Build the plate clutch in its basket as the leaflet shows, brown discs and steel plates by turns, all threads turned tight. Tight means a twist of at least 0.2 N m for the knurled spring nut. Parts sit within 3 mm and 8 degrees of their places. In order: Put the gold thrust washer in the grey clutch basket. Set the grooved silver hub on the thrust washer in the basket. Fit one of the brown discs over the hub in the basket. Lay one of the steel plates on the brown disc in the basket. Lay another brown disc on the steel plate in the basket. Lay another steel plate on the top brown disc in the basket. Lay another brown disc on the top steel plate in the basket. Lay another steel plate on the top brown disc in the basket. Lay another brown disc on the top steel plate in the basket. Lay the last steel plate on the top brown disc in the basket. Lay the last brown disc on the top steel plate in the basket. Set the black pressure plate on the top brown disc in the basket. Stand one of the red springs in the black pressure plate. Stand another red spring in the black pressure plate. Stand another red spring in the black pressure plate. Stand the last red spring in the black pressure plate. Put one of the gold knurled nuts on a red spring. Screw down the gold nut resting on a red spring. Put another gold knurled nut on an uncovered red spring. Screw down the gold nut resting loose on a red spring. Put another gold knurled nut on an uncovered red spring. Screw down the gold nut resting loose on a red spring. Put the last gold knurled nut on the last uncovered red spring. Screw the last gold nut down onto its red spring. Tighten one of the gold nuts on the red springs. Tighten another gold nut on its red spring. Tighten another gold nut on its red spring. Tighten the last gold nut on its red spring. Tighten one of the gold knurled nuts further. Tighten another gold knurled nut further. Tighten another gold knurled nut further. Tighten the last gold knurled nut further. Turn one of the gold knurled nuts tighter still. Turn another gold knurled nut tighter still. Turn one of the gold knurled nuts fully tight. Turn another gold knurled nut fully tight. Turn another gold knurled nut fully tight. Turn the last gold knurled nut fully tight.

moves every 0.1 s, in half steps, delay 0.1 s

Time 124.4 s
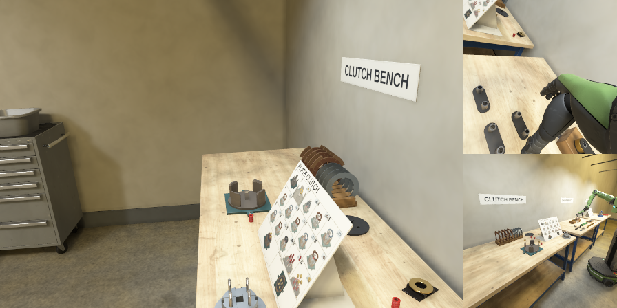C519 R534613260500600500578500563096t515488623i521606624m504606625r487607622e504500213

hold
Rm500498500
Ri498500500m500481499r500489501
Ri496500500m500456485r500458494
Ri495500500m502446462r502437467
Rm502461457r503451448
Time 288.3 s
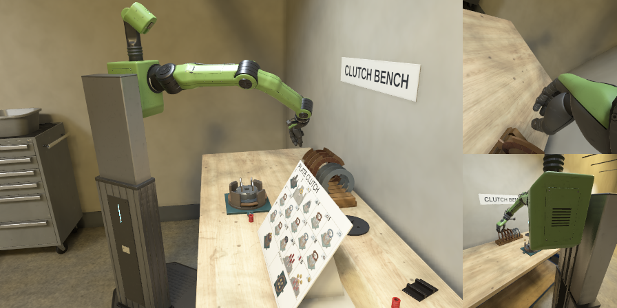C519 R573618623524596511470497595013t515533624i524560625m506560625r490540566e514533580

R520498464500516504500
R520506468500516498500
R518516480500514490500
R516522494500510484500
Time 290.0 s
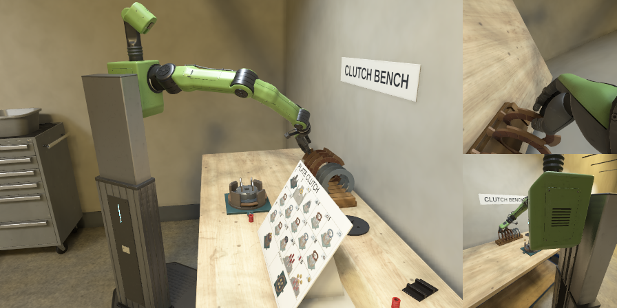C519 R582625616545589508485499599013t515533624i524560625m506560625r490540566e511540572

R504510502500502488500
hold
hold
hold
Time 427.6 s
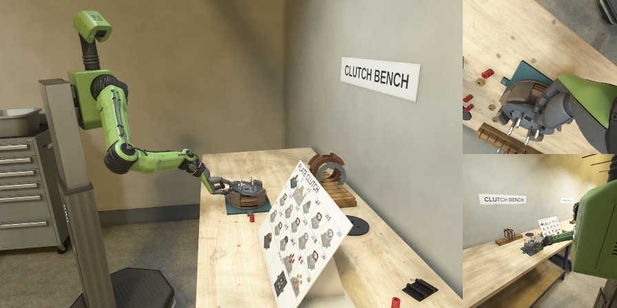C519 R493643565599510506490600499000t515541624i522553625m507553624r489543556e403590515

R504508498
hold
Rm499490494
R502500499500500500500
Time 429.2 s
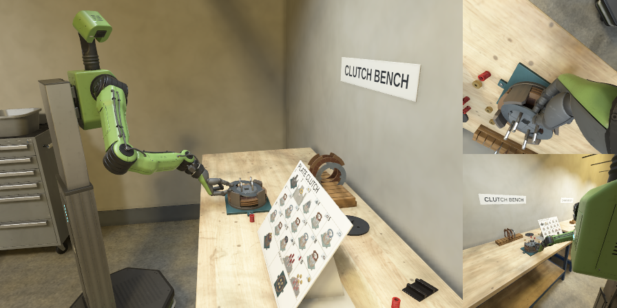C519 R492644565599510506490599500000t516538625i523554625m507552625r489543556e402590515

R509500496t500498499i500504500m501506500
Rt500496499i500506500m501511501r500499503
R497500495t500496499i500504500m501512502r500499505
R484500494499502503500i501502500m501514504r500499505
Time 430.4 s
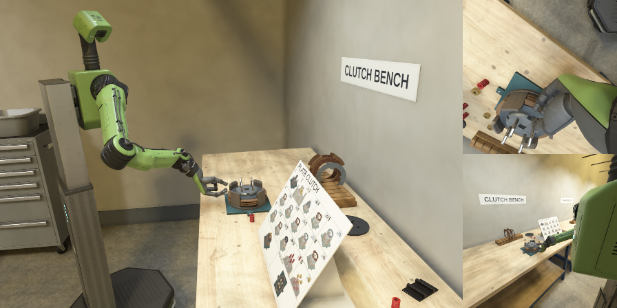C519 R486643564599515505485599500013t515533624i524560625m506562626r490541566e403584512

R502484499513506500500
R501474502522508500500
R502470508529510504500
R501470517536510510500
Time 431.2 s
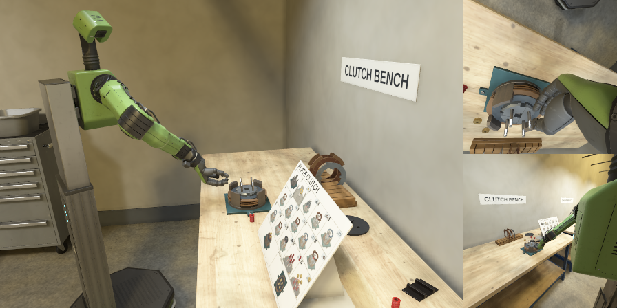C519 R488635569597523500479589540012t515533624i524560625m506561626r490541566e421559509

R532486540541516527500
R545482539542516529500
R557476535541518531500
R569466529540520534500
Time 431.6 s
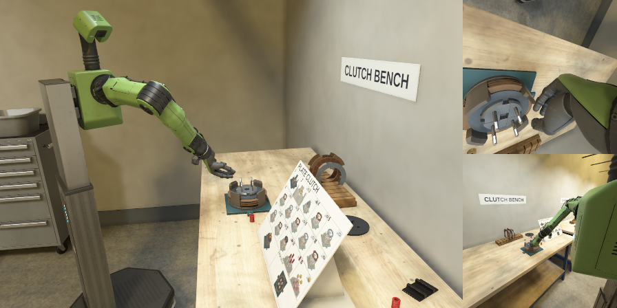C519 R495632577591542499470568567012t515533624i524560625m506561626r490541566e436542518

R578454520539522535500
R584440509537522536500
R584430495532522536500
R577424481530522535500
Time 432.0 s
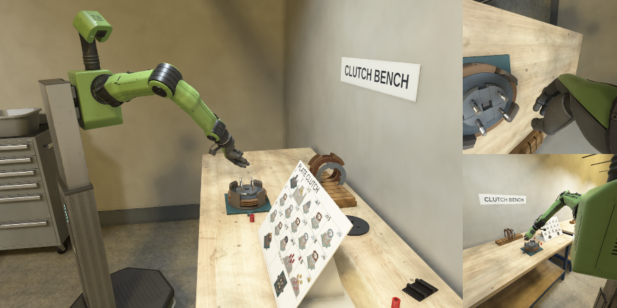C519 R511623581577563500468539587012t515533624i524560625m506561626r490541566e444529528

R570420469524522533500
R559418456522522532500
R548418446521522530500
R536420436518522529500
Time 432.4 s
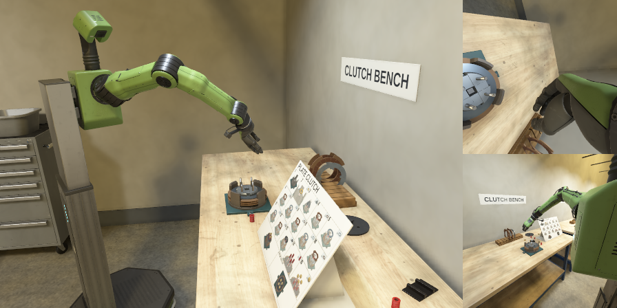C519 R525607574560580501477516596012t515533624i524560625m506561626r490541566e447522533

R526422428516522530500
R513428425516520528500
R502436426513518527500
R494450436510516522500
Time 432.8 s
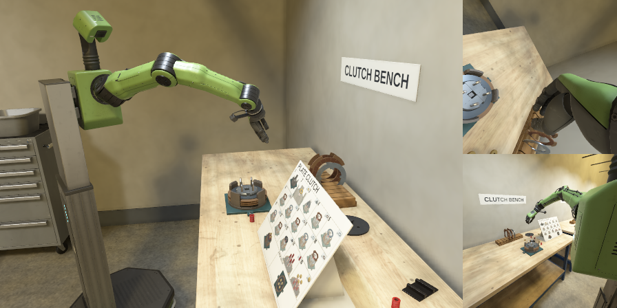C519 R529591559543590504490500599012t515533624i524560625m506561626r490541566e446521533

R493464452506512517500
R493480472502506510500
R498492490
hold
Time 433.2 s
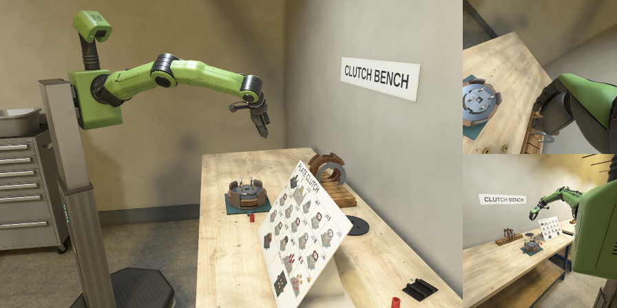C519 R527584550534594505497495600012t515533624i524560625m506561626r490541566e446522533

R501500502500500500500
R500500500
B500500496
B500500484
B500500467
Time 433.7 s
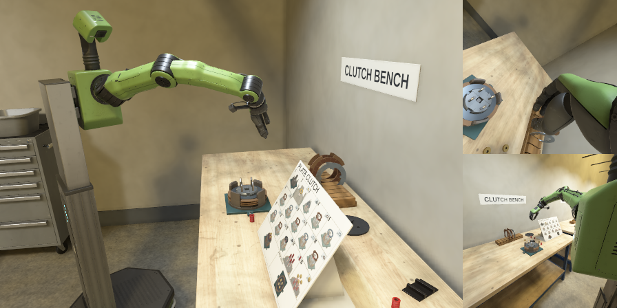C519 R527584549534594505498495600012t515533624i524560625m506561626r490541566e446522532

R498500496 B500500450
B500500439
R497500495 B500500431
B500500428
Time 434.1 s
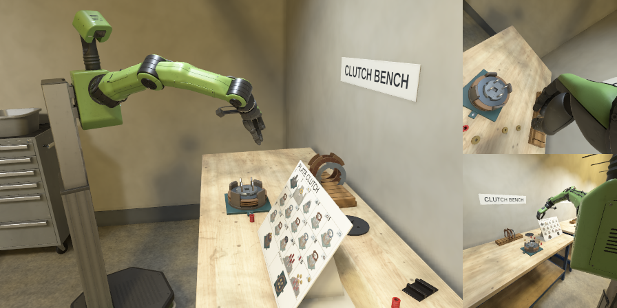C519 R518585526534594500510496599012t515533624i524560625m506561626r490541566e436522520

R500498500 B500500428
B500500433
B500500443
B500500456
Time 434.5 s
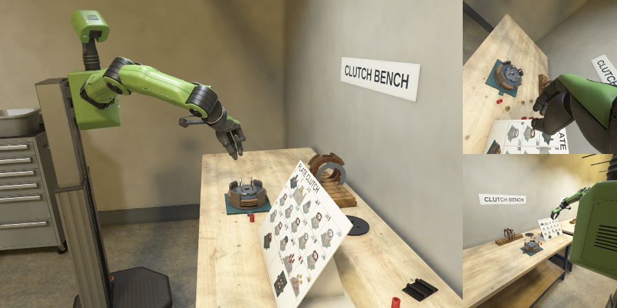C519 R497584491534594494531495595012t515533624i524560625m506561626r490541566e416522502

R502500504 B500500471
R503500505 B501500487
R505500507 B508500498
B521500502
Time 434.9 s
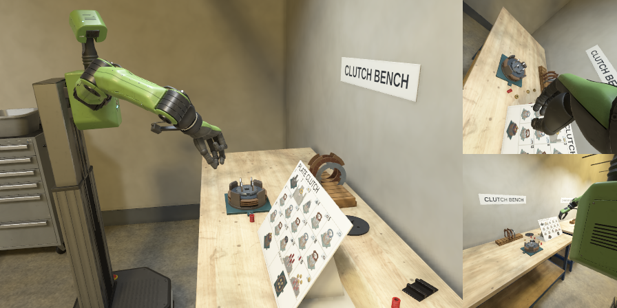C519 R486584477533594491539495592012t515533624i524560625m506561626r490541566e405522495

B537500501
B549500500
B557500500
B561500500
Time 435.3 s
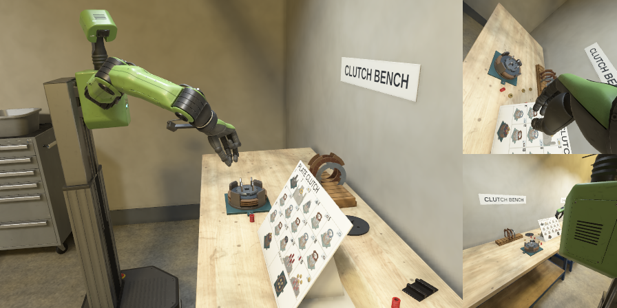C519 R499584480534594490539495592012t515533624i524560625m506561626r490541566e419522498

B560500500
B554500500
B544500500
B530500500
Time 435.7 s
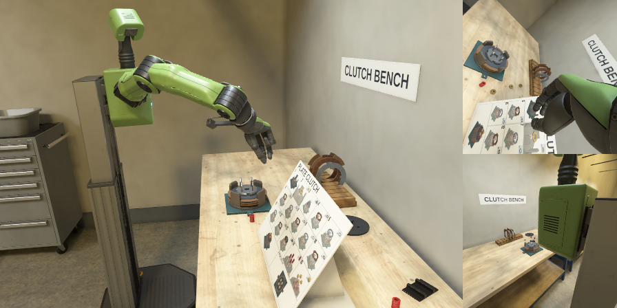C519 R524585484533594490539496592012t515533624i524560625m506561626r490541566e443522502

B514500500
B503500505
B499500517
B499500532
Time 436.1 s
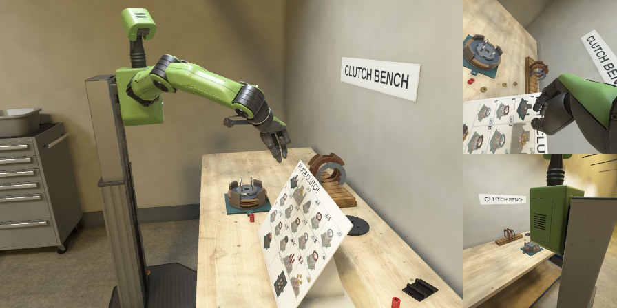C519 R533585486533594491539496592012t515533624i524560625m506561626r490541566e452522504

R508500507 B500500546
B500500558
R506500506 B500500567
B500500573
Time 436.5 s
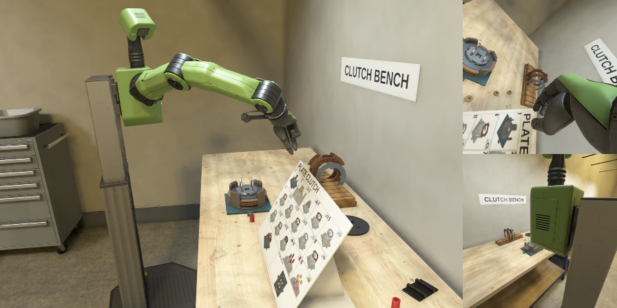C519 R547585505534594495527495596012t515533624i524560625m506561626r490541566e464522513

R497498503 B500500576
B500500577
B500500574
B500500569
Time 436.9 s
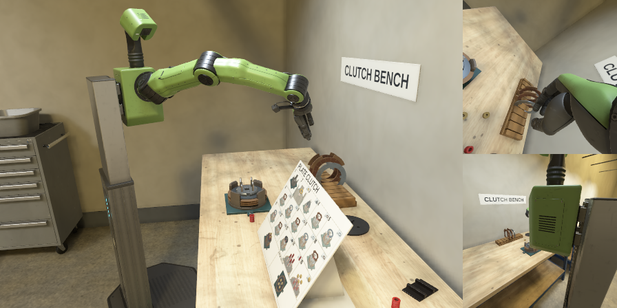C519 R567584543535594502506495600012t515533624i524560625m506561626r490541566e485522532

B500500560
R497498497 B500500548
B500500535
R499500496 B500500520
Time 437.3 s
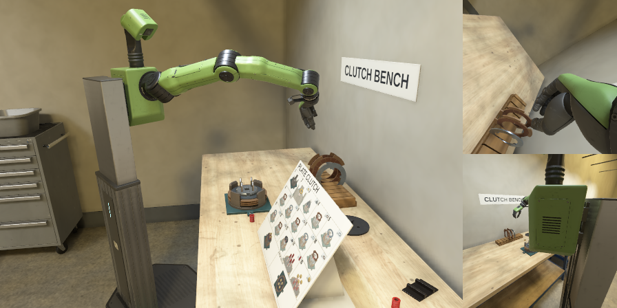C519 R577584576533594508488496599012t515533624i524560625m506561626r490541566e498522551

R501500496
R500500494
hold
hold
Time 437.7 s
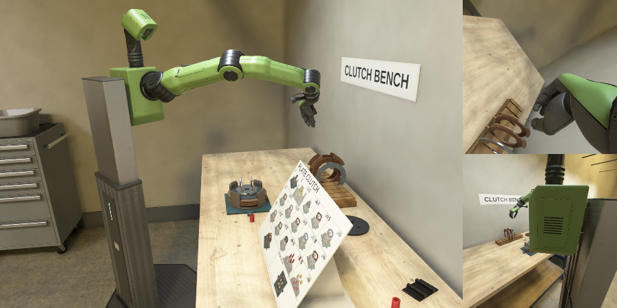C519 R578585582533594509485496599012t515533624i524560625m506561626r490541566e500522555

hold
hold
R500506500
R500518500e500518500
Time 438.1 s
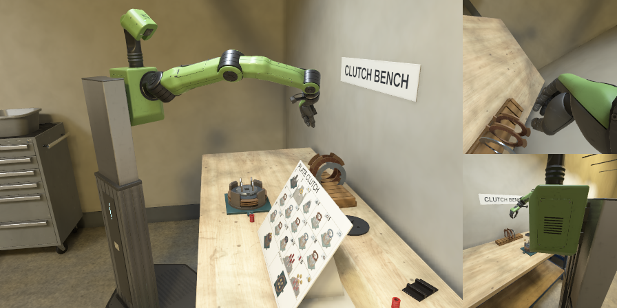C519 R578585582533594509485496599012t515533624i524560625m506561626r490541566e500522555

R500532500e500534500
R500544500e500546500
R503554501e499546498
R500558500e499550498
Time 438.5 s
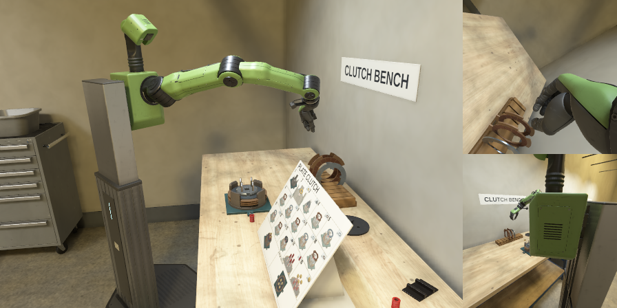C519 R578591582533594509485496599012t515533624i524560625m506561626r490541566e500528555

R500552500e500548500
R500548500e500546500
R501546502e500546500
R501544502e500544500
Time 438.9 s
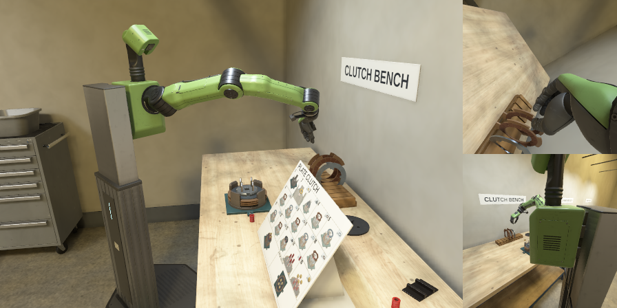C519 R578602582533594509485496599012t515533624i524560625m506561626r490541566e500539554

R503546501e500546500
R502546499e500546500
R500540500e501544502
R500528500e501536502
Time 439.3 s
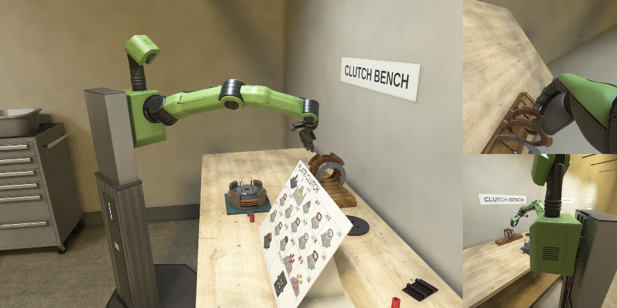C519 R578612582534594509485496599012t515533624i524560625m506561626r490541566e500549554

hold
hold
hold
hold
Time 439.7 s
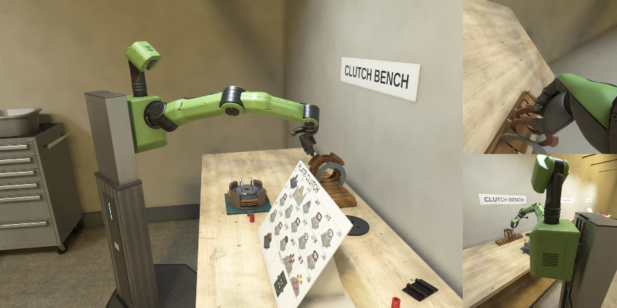C519 R578615582533594509485495599012t515533624i524560625m506561626r490541566e500553555

hold
R507508516499500492500
R512516532499500485500
R516522530500502481500
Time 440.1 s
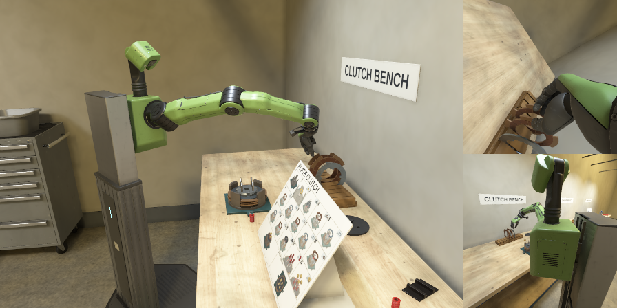C519 R579616583535593509485496599012t515533624i524560625m506561626r490541566e500553555

R516526518500504479500
R515528508500504481500
R512524505499504484500
R507514502
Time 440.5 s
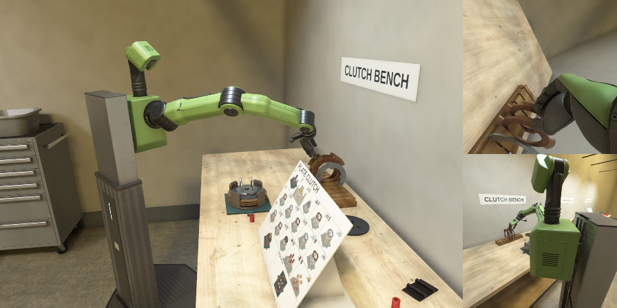C519 R582621587547588508486498599012t515533624i524560625m506561626r490541566e499554553

hold
hold
R500500500
hold
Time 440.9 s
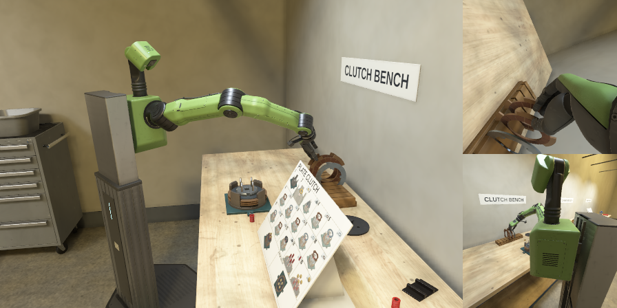C519 R583623588551586507487499599012t515533624i524560625m506561626r490541566e499555552

R493492498501496504500
R485484499503492510500
R480480496506490511500
R480484496507490508500
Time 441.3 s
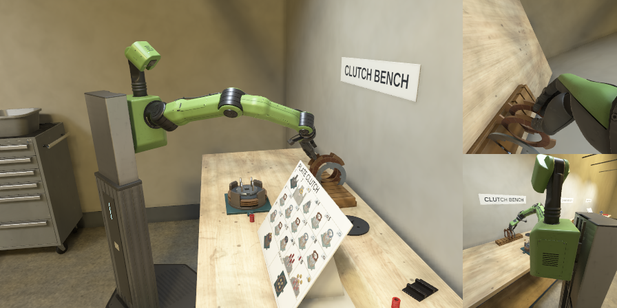C519 R582621587547588510484497599012t515533624i524560625m506561626r490541566e499554552

R493500498504496499500
R507516502501502491500
R511522503500504487500
R509518503498504488500
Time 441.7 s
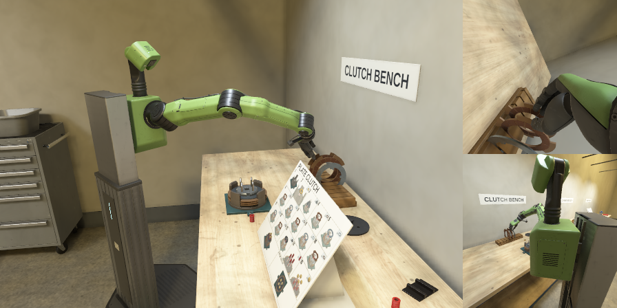C519 R581622587549586513482495598012t515533624i524560625m506561626r490541566e498555550

R507510502
hold
hold
hold
R502504499501500496500
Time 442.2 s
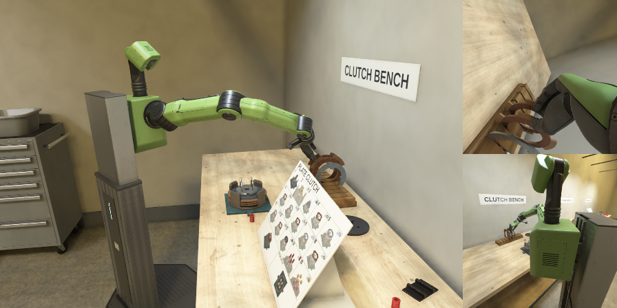C519 R582623587553584512483497599012t515533624i524560625m506561626r490541566e498556549

R504508501501502491500
R506510500501502489500
R504510501501502489500
R504508501501502489500
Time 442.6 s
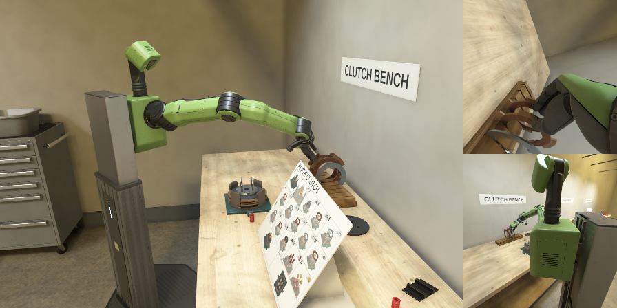C519 R583625587557582512484497599012t515533624i524560625m506561626r490541566e497558548

R504508501501502489500
R505510503501502489500
R503508503501502489500
R503508503501500489500
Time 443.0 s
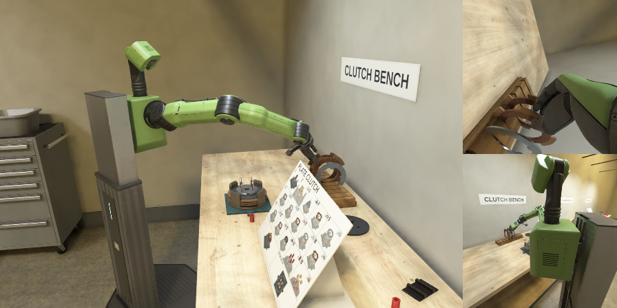C519 R585627587563577511485498599012t515533624i524560625m506561626r490541566e496560546

R503508501501502491500
R503504501500502494500
hold
hold
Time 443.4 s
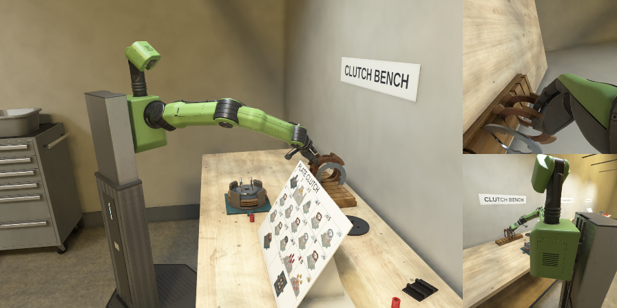C519 R585628588568573511486498599012t515533624i524560625m506561626r490541566e495562544

Rt500503500i500496500m500495500
Rt500504500
Ri500495500m500494499
Rt500504500i500495500m500494500
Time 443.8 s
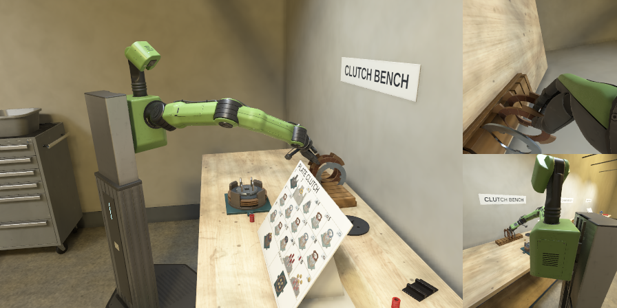C519 R585628588568573511486499599006t515536624i524557625m506557626r490541566e495562544

Ri500495500m500495500
Rt499500500m500498500
Rt500508497i499497498m500497497r500500499
Rt502517494i498494497m499494496r500500497
